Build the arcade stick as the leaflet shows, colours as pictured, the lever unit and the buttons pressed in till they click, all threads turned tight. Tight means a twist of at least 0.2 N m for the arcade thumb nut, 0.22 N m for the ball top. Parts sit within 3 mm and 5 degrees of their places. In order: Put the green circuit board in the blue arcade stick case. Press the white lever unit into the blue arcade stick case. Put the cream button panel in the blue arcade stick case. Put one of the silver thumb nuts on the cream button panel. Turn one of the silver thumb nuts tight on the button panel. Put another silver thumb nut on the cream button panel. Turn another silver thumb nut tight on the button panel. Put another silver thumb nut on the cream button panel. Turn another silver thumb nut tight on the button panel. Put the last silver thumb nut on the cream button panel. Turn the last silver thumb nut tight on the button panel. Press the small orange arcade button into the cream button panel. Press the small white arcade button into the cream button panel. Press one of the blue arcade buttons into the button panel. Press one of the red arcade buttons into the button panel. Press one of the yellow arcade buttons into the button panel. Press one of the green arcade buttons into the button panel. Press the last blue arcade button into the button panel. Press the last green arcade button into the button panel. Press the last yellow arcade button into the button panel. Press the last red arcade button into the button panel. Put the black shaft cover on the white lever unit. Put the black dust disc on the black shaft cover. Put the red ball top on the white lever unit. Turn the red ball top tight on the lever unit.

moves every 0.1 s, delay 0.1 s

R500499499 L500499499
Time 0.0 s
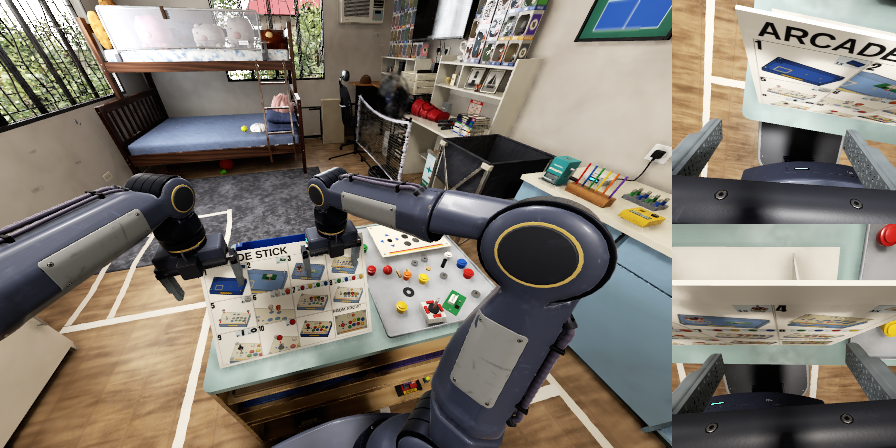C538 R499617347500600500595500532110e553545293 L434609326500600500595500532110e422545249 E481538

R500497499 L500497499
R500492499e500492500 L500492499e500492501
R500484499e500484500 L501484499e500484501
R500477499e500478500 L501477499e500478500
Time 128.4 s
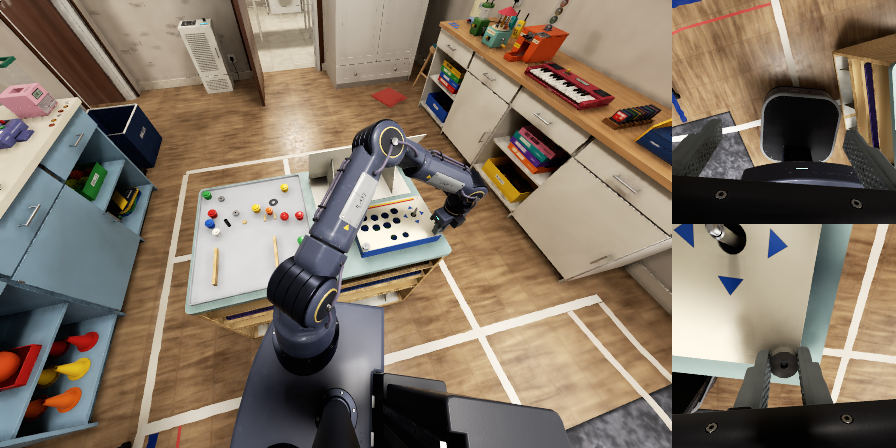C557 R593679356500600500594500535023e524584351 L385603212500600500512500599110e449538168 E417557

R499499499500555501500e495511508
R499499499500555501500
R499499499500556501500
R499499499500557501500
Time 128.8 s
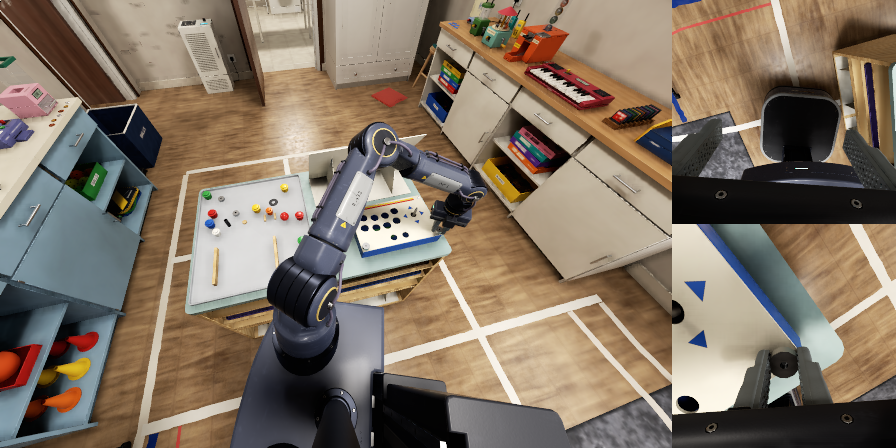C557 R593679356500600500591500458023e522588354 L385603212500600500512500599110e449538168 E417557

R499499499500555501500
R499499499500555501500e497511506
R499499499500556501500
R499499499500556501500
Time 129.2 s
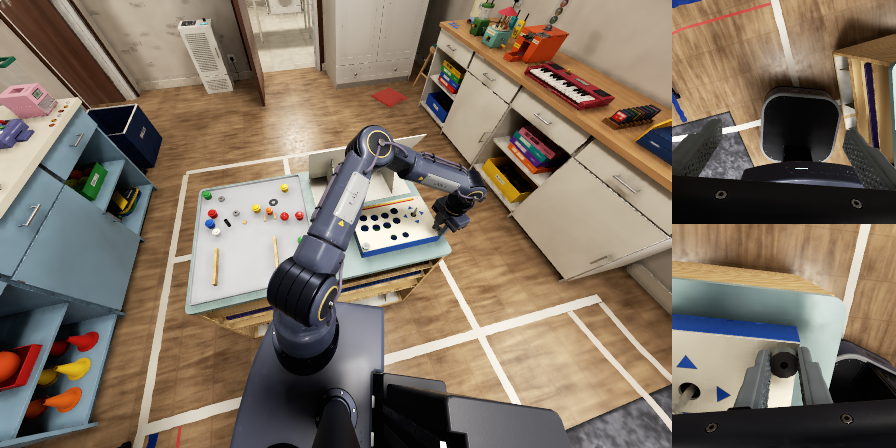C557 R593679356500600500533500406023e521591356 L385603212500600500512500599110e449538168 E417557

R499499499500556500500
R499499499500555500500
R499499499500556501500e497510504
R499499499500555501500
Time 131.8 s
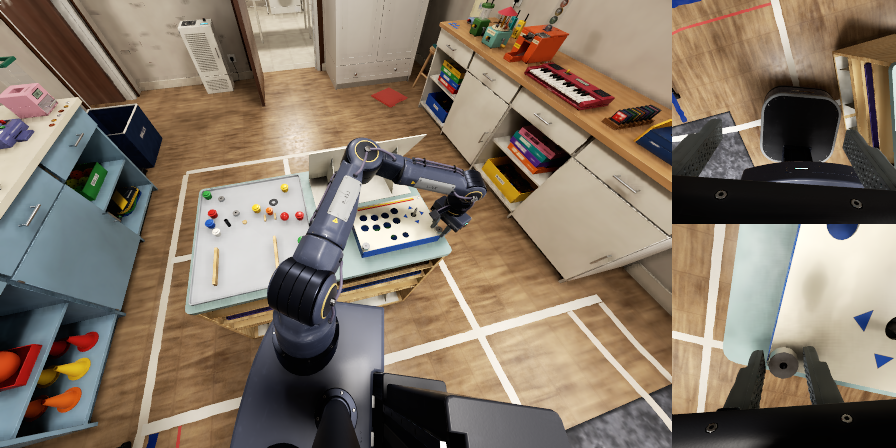C557 R593679356500600500438500579034e517603361 L385603212500600500512500599110e449538168 E417557

R500499500500442500500
R500499499500443500500e501495498
R500499499500443500500
R500499499500443500500
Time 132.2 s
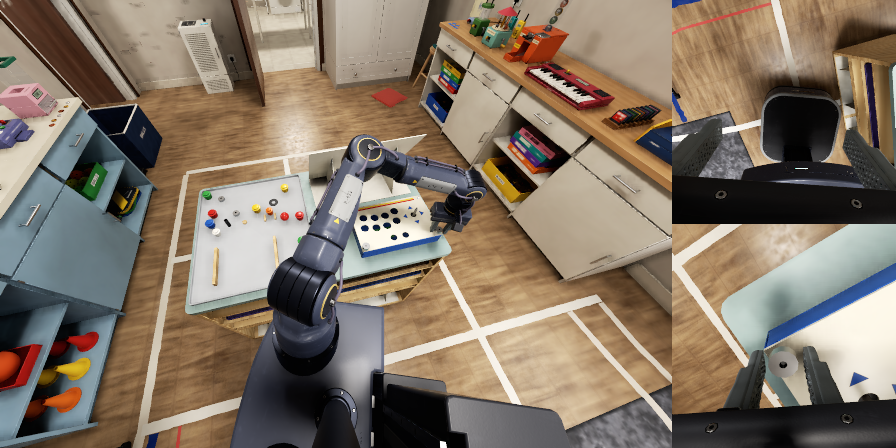C557 R593679356500600500400500508034e518600360 L385603212500600500512500599110e449538168 E417557

R500499499501443500500e502492497
R500499499500444500500
R500499499500442500500
R500499499500443500500e502493497
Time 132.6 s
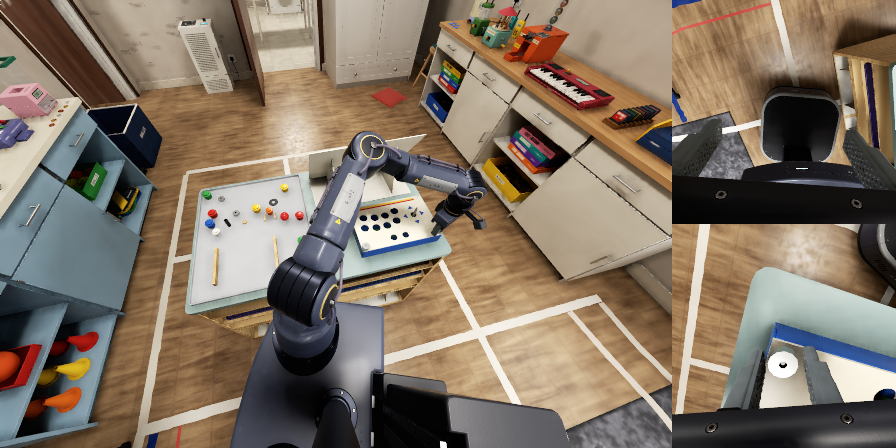C557 R593679356500600500426500433034e519597359 L385603212500600500512500599110e449538168 E417557

R500499499501442500500
R500499499500444500500
R500499499500444500500
R499499499500443500500e502493497
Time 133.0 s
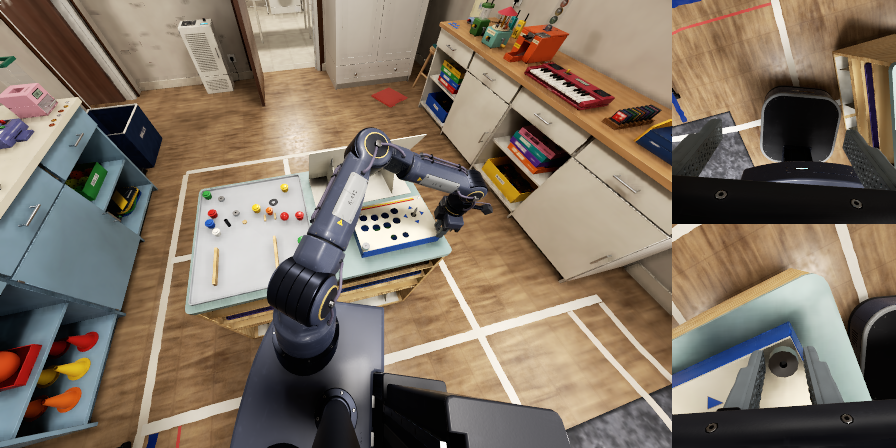C557 R593679356500600500499500400034e520593357 L385603212500600500512500599110e449538168 E417557

R500499499500443500500
R500499499500442500500
R500499499500443500500
R500499500501444500500e503492495
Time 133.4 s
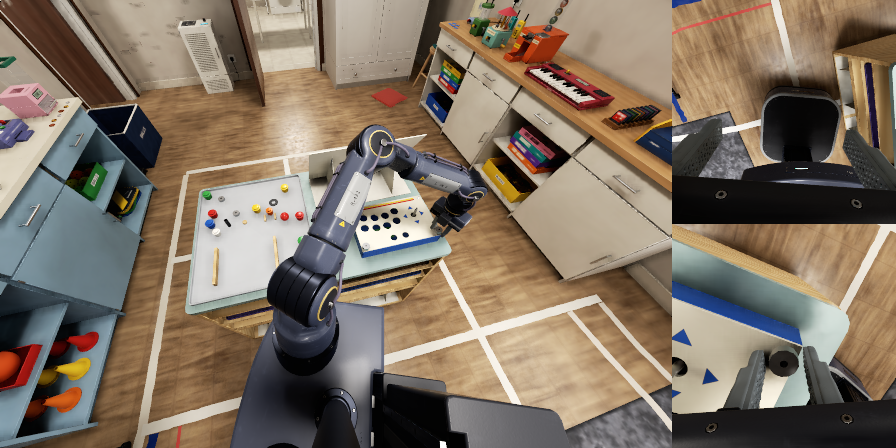C557 R593679356499600500573500431034e521590355 L385603212500600500512500599110e449538168 E417557

R500499500501444500500
R500499499500442500500
R500499499500443499500
R500499499500443499500
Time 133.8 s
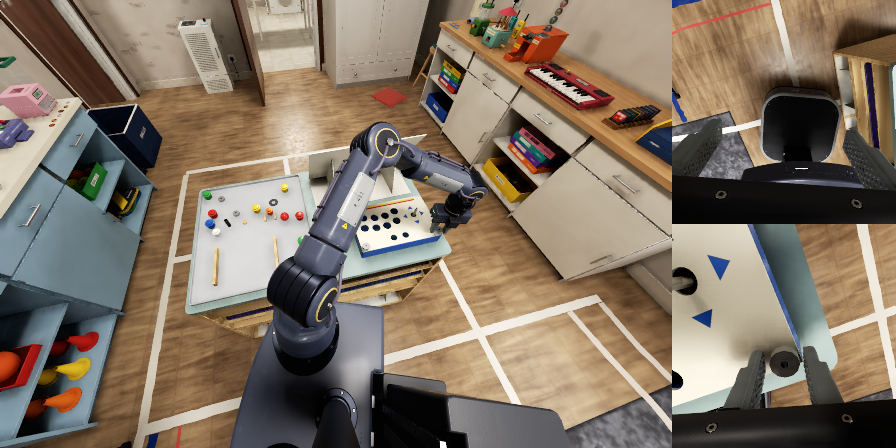C557 R593679356500600500600500506034e523587353 L385603212500600500512500599110e449538168 E417557

R500499499500443500500e504493494
R500499499500443500500
R500499499501443500500
R500499499501447500466
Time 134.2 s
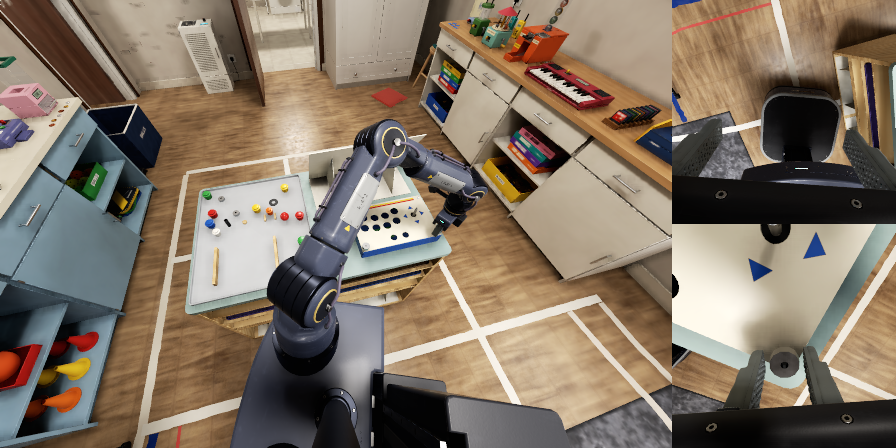C557 R593679356500600500564500577034e525583350 L385603212500600500512500599110e449538168 E417557

R500499499500465500500
R500499500500484500500
hold
hold
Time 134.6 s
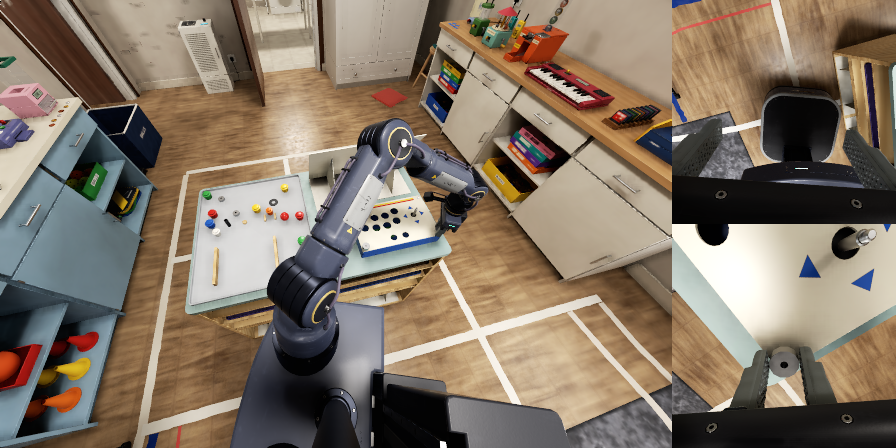C557 R593679356500600500526500597025e527581347 L385603212500600500512500599110e449538168 E417557

hold
R500499499500500500500
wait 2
R500499499500508500500
R500499499500518500500
R500499499500533500500e494507507
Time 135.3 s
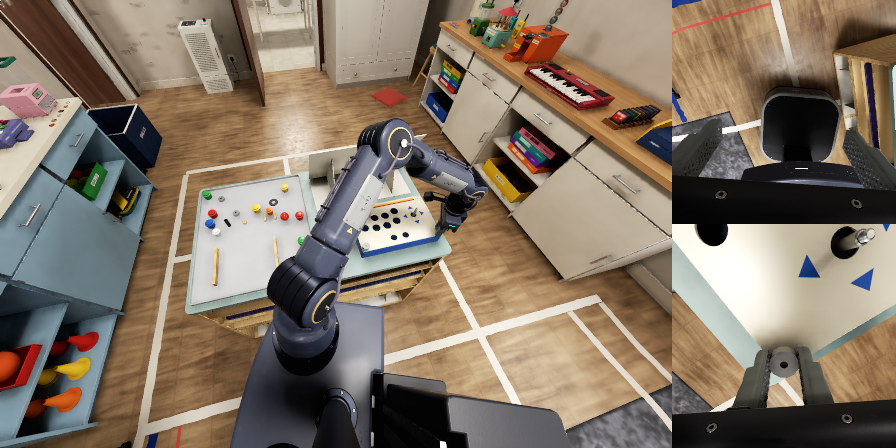C557 R593679356499600500530500595024e527581347 L385603212500600500512500599110e449538168 E417557

R500499499500547500500
R499499499500554500500
R499499499500555500500
R499499499500555500500
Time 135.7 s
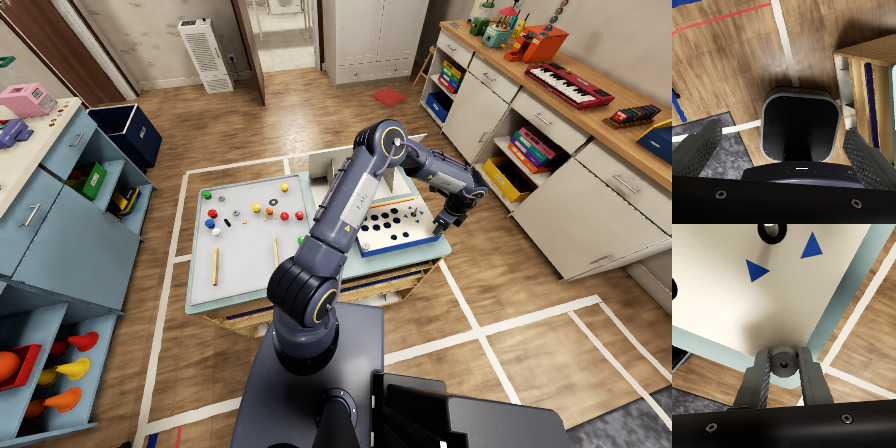C557 R593679356500600500579500561024e525583350 L385602212500600500512500599110e449538168 E417557

R499499499500556500500
R499499499500555500500e495512509
R499499499500556501500
R499499499500556501500
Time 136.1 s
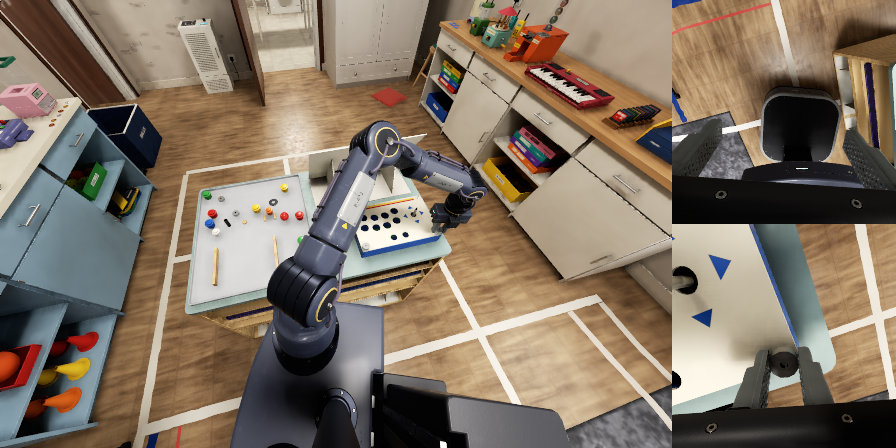C557 R593679356500600500599500487024e522587353 L385603212500600500512500599110e449538168 E417557

R499499499500555501500
R499499499500556501500
R499499499500555501500
R499499499500556501500e497510505
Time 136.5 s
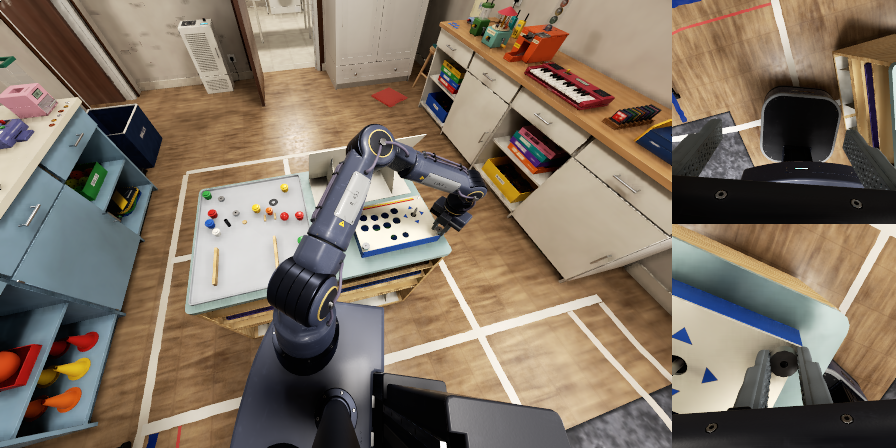C557 R593679356500600500559500419023e521590355 L385603212500600500512500599110e449538168 E417557

R499499499500556501500
R499499499500555501500
R499499499500556500500
R499499499500556500500e496510505
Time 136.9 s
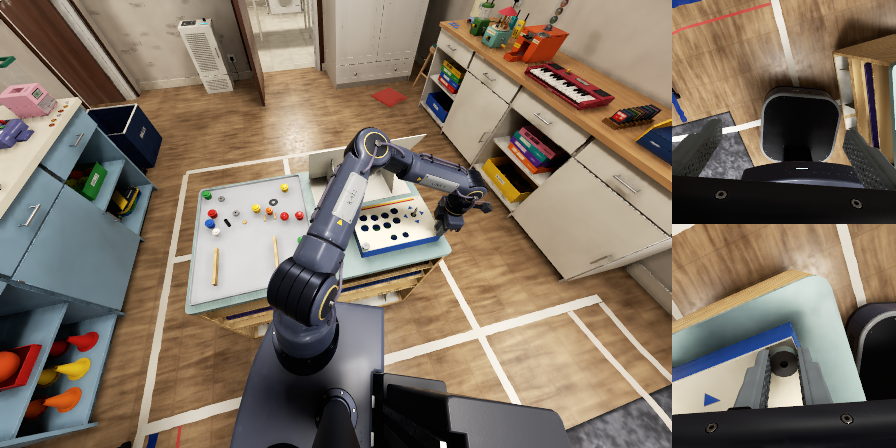C557 R593679356500600500484500401023e520594357 L385603212500600500512500599110e449538168 E417557

R499499499500556500500
R499499499500555500500
R499499499500555500500
R499499499500555500500e498508503
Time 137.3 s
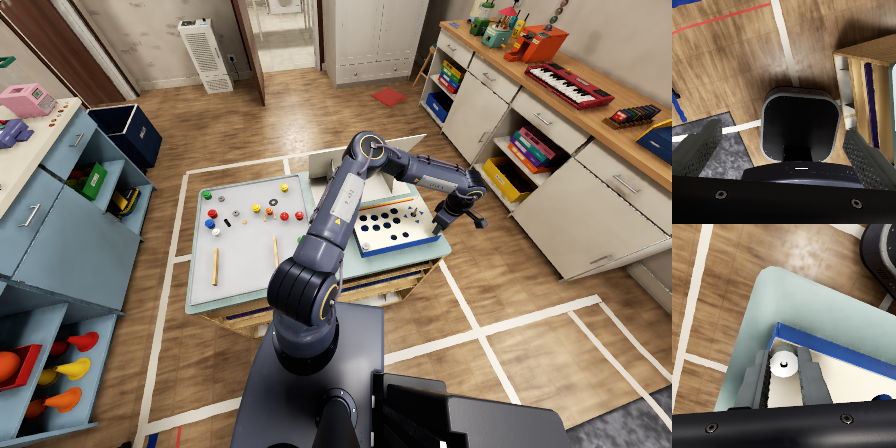C557 R593679356500600500418500443023e518597359 L385603212500600500512500599110e449538168 E417557

R499499499500556500500
R499499499500557500500
R499499499500556500500e498509503
R499499499500556500500
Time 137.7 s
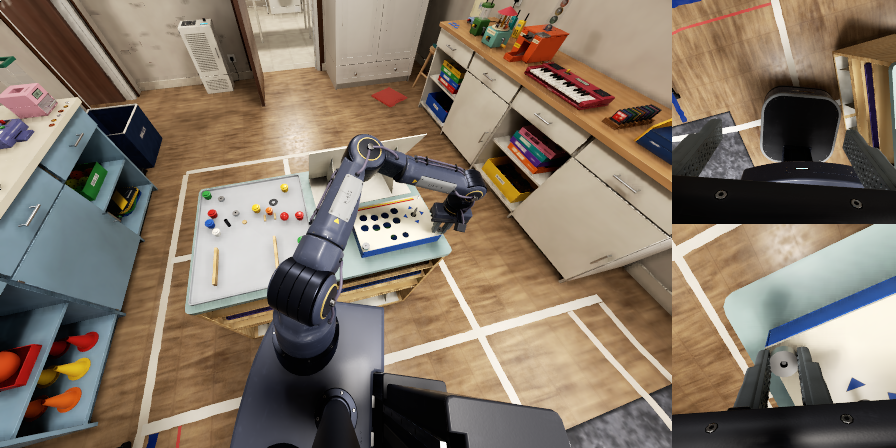C557 R593679356500600500402500519023e518600360 L385603212500600500512500599110e449538168 E417557

R499499499500556500500
R499499499500556500500
R499499499500553500511e499507502
R499499499500536500500
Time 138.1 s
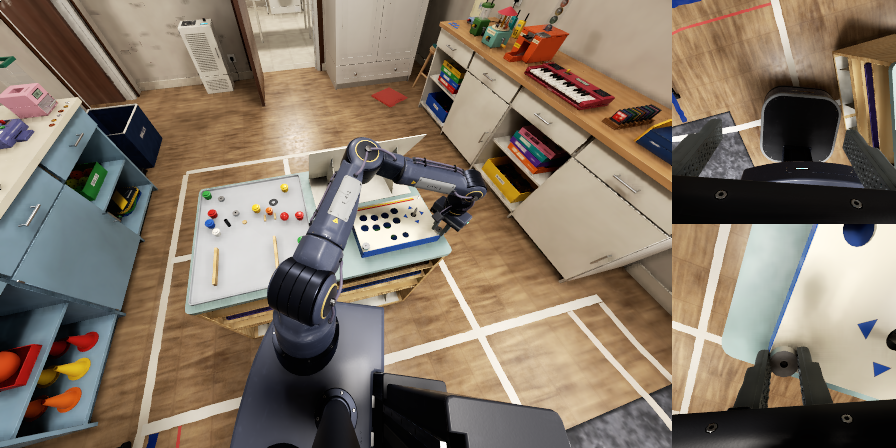C557 R593679356500600500445500583023e517603361 L385603212500600500512500599110e449538168 E417557

R499499499500515500500
hold
hold
hold
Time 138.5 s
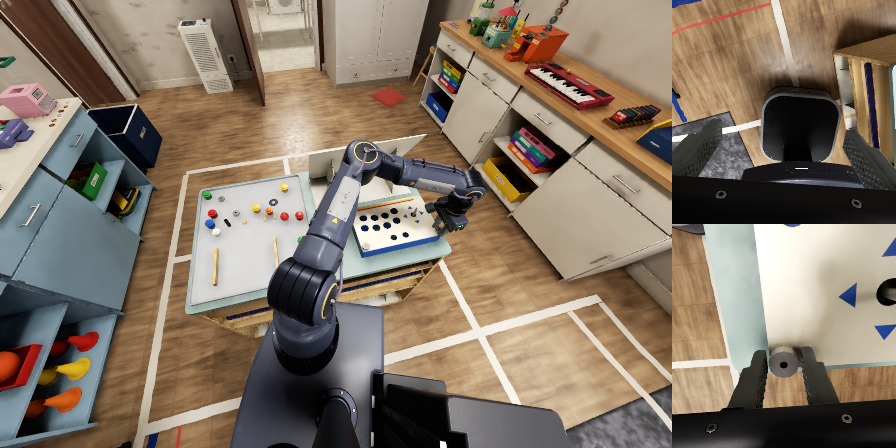C557 R593679356500600500475500597034e517604361 L385603212500600500512500599110e449538168 E417557

hold
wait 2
R500499499501477500500
R500499499501454500500e501497499
R500499499500443500500
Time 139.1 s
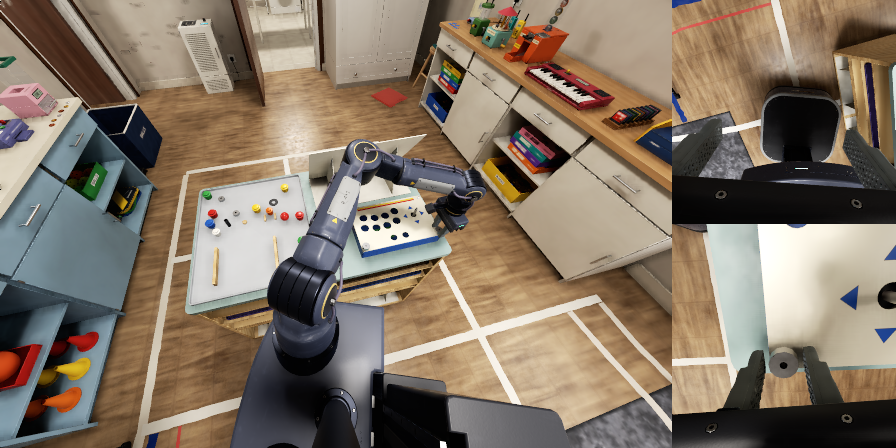C557 R593679356500600500464500593034e517604361 L385603212500600500512500599110e449538168 E417557

R500499500500443500500
R500499500500444500500
R500499499500443500500e501493498
R500499499501443500500
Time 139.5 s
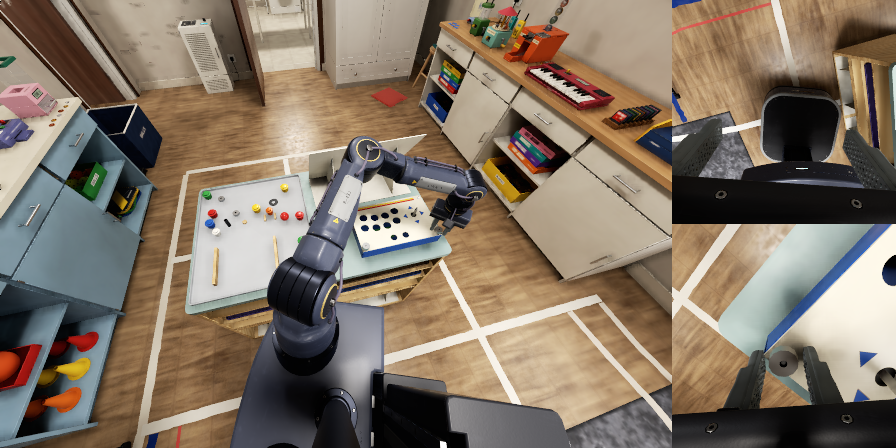C557 R593679356500600500408500538034e518601360 L385603212500600500512500599110e449538168 E417557

R500499499501443500500
R500499499500443500500e501494498
R500499499500442500500
R500499499500443500500
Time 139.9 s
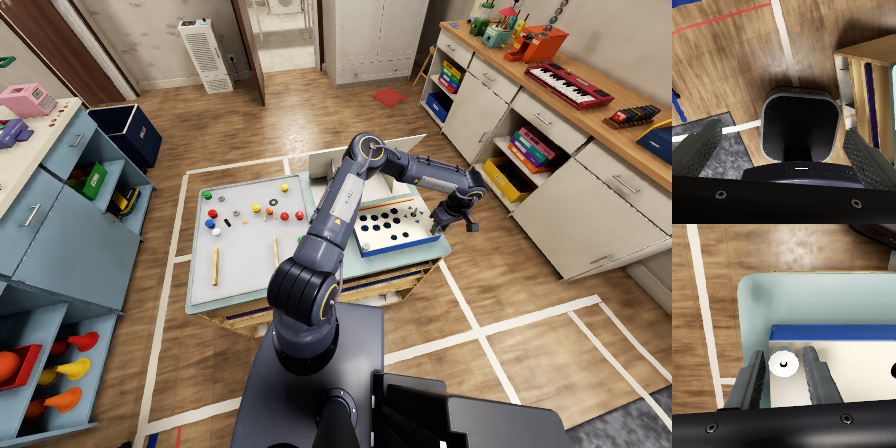C557 R593679356500600500409500458034e519598359 L385603212500600500512500599110e449538168 E417557

R500499499500442500500e502493497
R500499499500444500500
R500499499500444500500
R500499499501444500500
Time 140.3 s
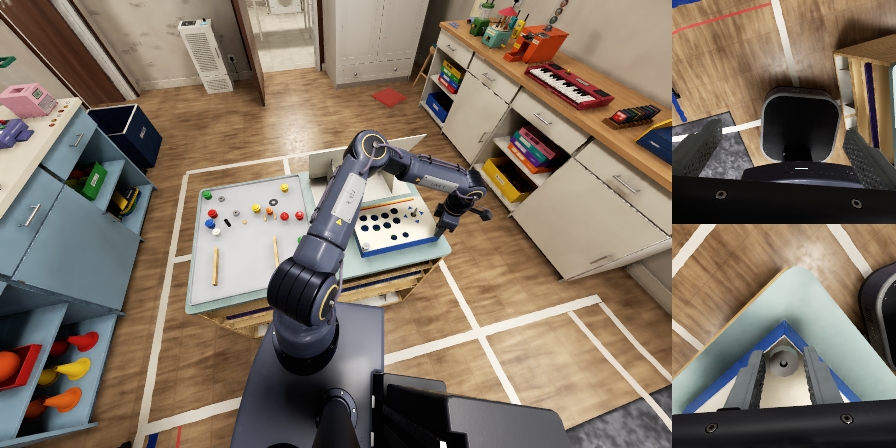C557 R593679356500600500469500405034e520595358 L385603212500600500512500599110e449538168 E417557

R499499499500444500500e502493497
R500499499500443500500
R500499499500442500500
R500499499501444500500
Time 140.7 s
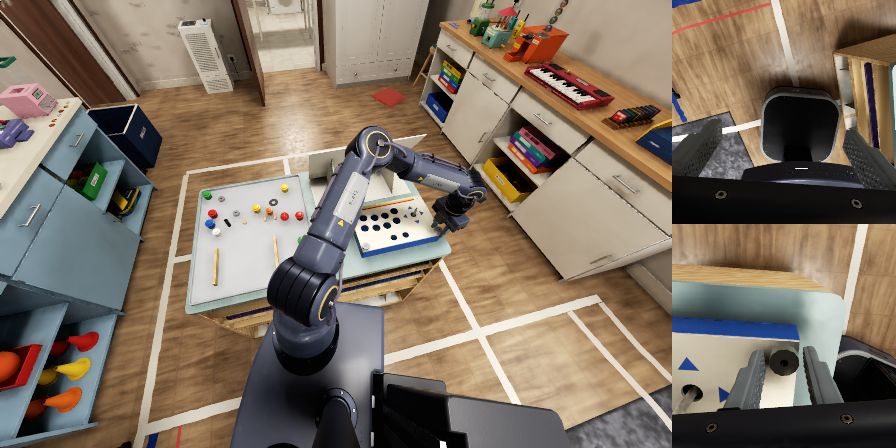C557 R593679356500600500548500412034e521592356 L385603212500600500512500599110e449538168 E417557

R500499499501443500500e502492495
R500499499500443499500
R500499499500442499500
R500499499500442500500
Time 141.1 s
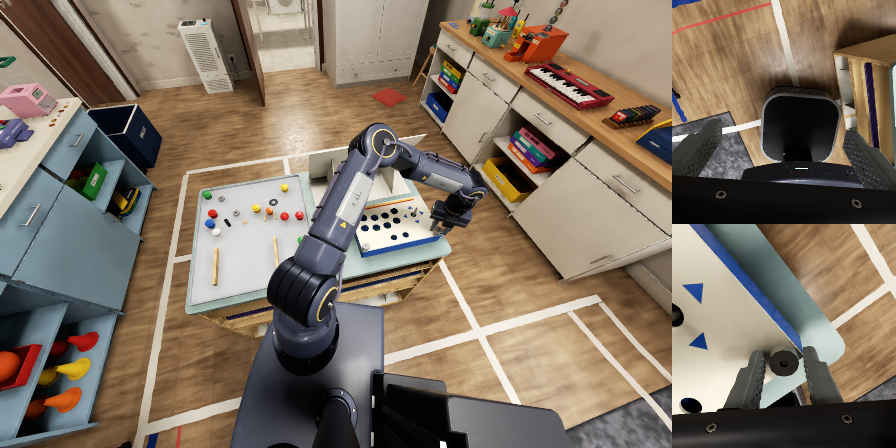C557 R593679356500600500597500475034e522588354 L385603212500600500512500599110e449538168 E417557

R500499499500443500500
R499500500500442500500e504493494
R500499499500442500500
R500499499500443500500
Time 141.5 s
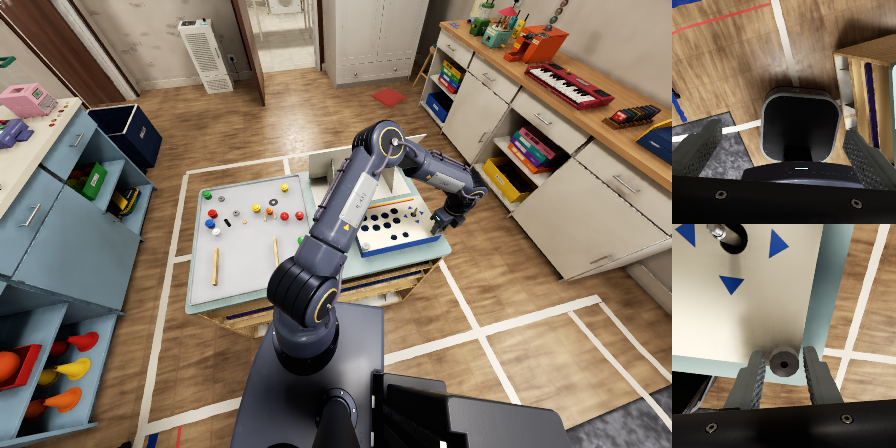C557 R593679356500600500584500554034e524584351 L385603212500600500512500599110e449538168 E417557

R500498499501446499466
R499499500501464500500
R500499499500484500500
hold
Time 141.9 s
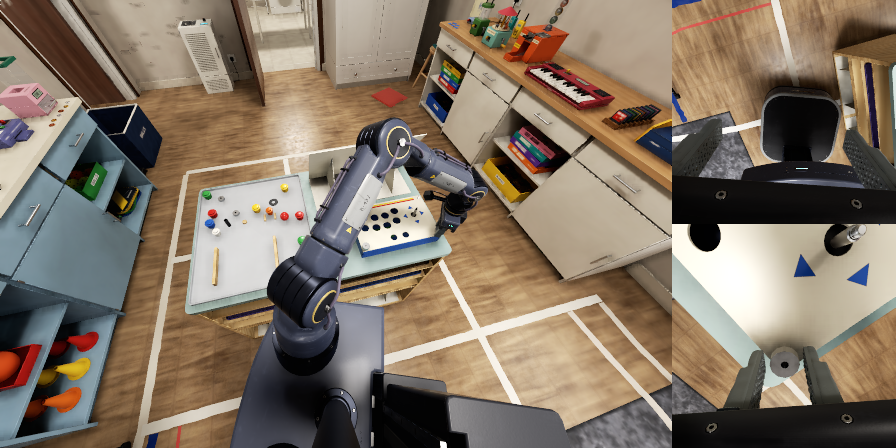C557 R593679356500600500529500596033e526580348 L385603212500600500512500599110e449538168 E417557

hold
hold
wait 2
R500500499500508500500
R500500499500518500500e497505505
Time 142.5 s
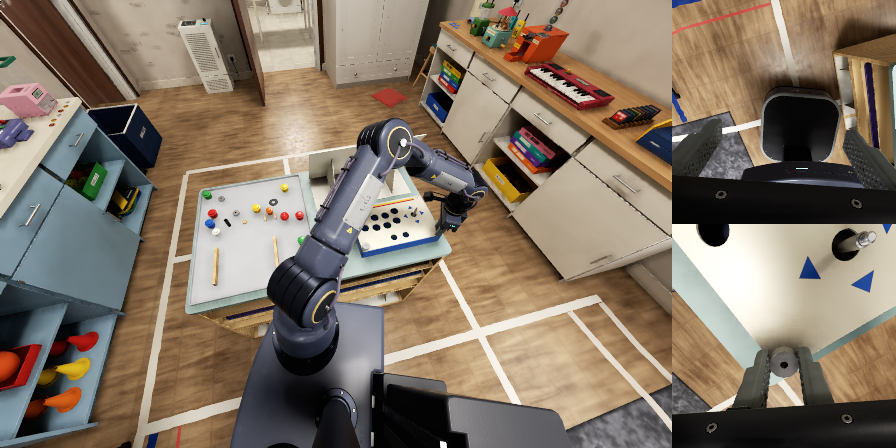C557 R593679356500600500527500596024e527580347 L385603212500600500512500599110e449538168 E417557

R500500499500534500500
R500500499500547500500
R500500499500554500500
R500500499500556500500
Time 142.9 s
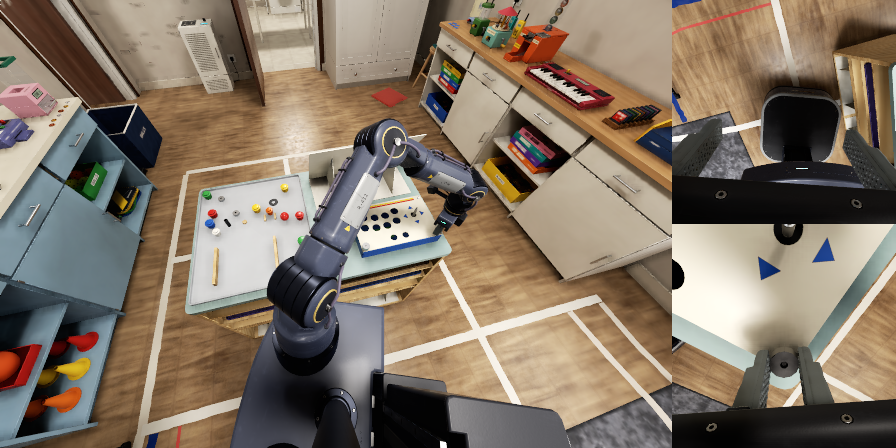C557 R593679356500600500572500569024e525583350 L385603212500600500512500599110e449538168 E417557

R500500498500556500500e494511509
R500500498500556500500
R499500498500555501500
R499500498500556501500
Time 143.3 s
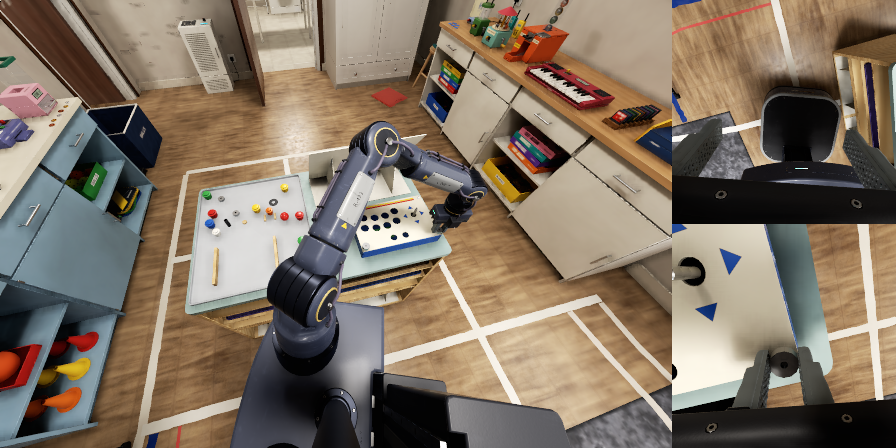C557 R593679356500600501600500497024e523586353 L385603212500600500512500599110e449538168 E417557

R499500498499556501500
R499500498499555501500
R499499500500556500500e495511507
R500499500500556500500
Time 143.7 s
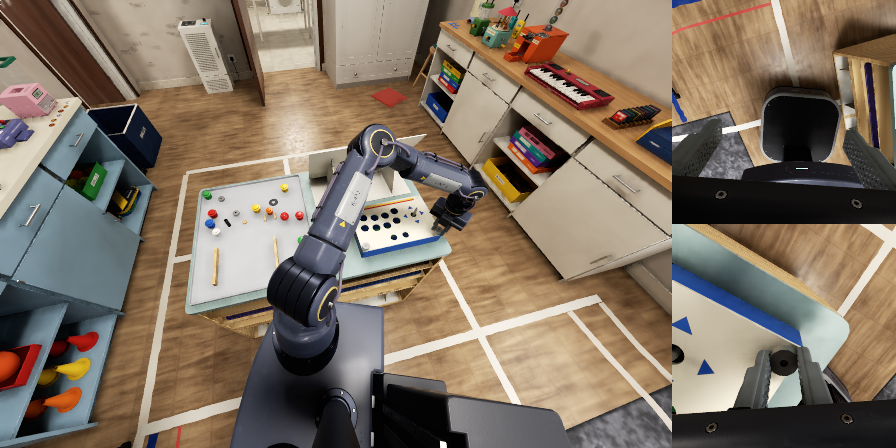C557 R593679356500600500567500426023e522589355 L385603212500600500512500599110e449538168 E417557

R500499500500556500500
R500499500500557500500
R500499499500555500500e496510505
R500499499500555500500
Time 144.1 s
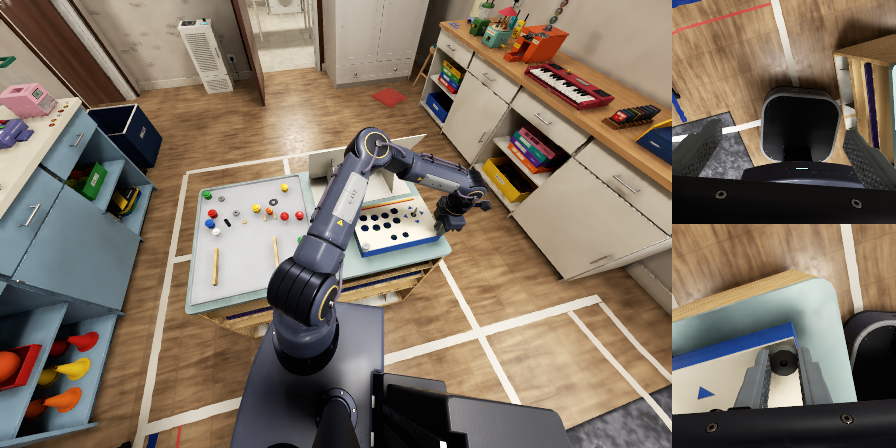C557 R593679356500600500493500400023e520593357 L385603212500600500512500599110e449538168 E417557

R500499499500555500500
R500499499500556500500
R500499499500556500500
R499499499500556500500e497509504
